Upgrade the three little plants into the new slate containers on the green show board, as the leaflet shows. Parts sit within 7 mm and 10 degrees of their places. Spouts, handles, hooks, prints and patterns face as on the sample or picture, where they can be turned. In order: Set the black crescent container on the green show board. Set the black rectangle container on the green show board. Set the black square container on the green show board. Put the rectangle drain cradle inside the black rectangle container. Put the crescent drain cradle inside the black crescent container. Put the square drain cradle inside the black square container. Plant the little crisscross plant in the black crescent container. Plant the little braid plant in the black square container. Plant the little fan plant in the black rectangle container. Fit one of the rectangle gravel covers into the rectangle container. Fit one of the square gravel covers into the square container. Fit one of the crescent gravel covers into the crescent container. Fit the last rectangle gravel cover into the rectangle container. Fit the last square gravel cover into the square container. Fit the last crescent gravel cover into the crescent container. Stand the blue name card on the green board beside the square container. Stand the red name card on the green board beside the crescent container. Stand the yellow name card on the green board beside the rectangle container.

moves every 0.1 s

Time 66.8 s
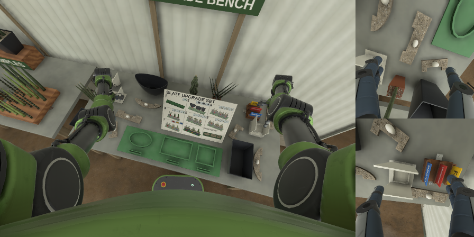C565 R634715358500600500502500600126t500425646i512574647m488574647e595618310 L404715370500600500498500400126t500575645i512426647m488426647e427631308

R499498497 L500499498
R498497499500499500500 L500500500501497500500
R496496500500497500500 L499502501502492501500
R491494504500493499500 L499504504504483502500
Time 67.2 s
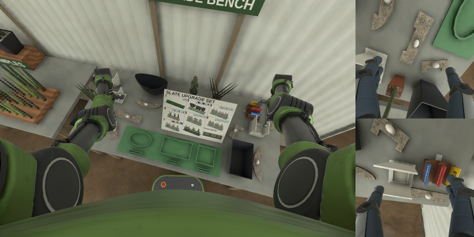C565 R633715358500600500500500600126t500425646i512574647m488574647e595618310 L404716370499600501503501400126t500575645i512426647m488426647e427631309

R486493506500488498500 L498506507506474503500
R481490511500482497500 L498505508507466504500
R477487514501478496500 L499503508507462504500
R474484516501475496500 L500500506506460504500
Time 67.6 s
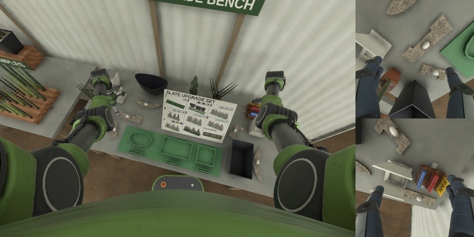C565 R627712363503600501479500598126t500425646i512574647m488574647e587626306 L403717374493599507541509409126t500575645i512426647m488426647e426631308

R473484515502474496500 L500497504505460503500
R476486512502478496500 L501493502504460502500
R482489508502483497500 L501491500504460502500
R489493504502490498500 L502489500503460501500
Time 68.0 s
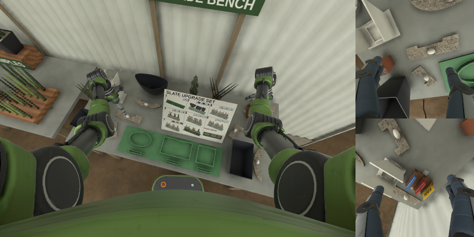C565 R621708367507600503458500591126t500425646i512574647m488574647e579634302 L404716375487599507573515434126t500575645i512426647m488426647e426635304

R495496501501495499500 L502488500503460501500
L502486500503460500500
L501486499503460500500
L501485499502460500500
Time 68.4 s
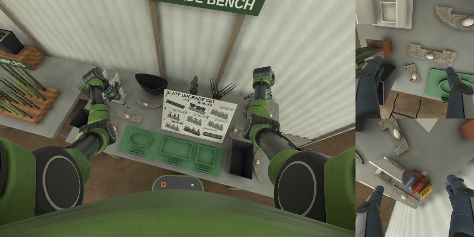C565 R619707368507600504453500589126t500425646i512574647m488574647e577635301 L404711375483599503597517480126t500575645i512426647m488426647e426639298

L500485498502460500500
L500484498502460500500
L499483498503460499500
L499483498503460499500
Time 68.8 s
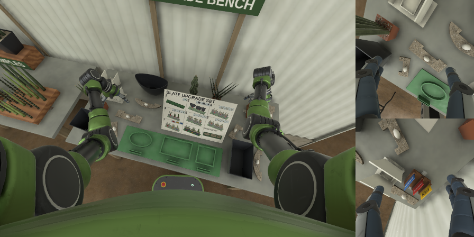C565 R619707368507600504454500589126t500425646i512574647m488574647e577635301 L404707375483599498596517521126t500575645i512426647m488426647e428643292

L499483498503460498500
L499485498503465498500
L499488498503473499500
L499492498502483500500
